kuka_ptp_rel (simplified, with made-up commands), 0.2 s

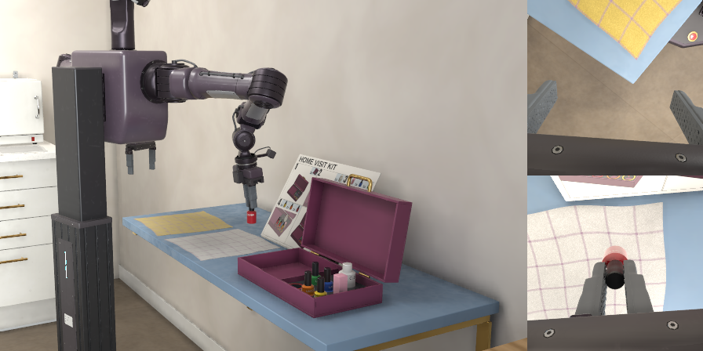R joints 91 78 -117 134 -67 -25 156, 321 -281 134, 14 -2 -99, -24 -97 -1, 16. L joints 114 75 -130 139 -74 -8 76, 296 269 181, 0 -1 -100, -96 -27 0, 110. Torso joints 815. Base. Camera -1158 -1817 607, 69 70 -18, 71 -71 0

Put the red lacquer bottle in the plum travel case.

R: PTP_REL {A1 -0.62, A2 12.08, A3 0.23, A4 1.95, A5 -0.15, A6 -0.85, A7 -2.33}
R: GRIP(0.1)
L: PTP_REL {A1 -0.01, A2 -0.06, A3 0.01, A4 -0.03, A5 0.01, A6 0.03, A7 0.02}
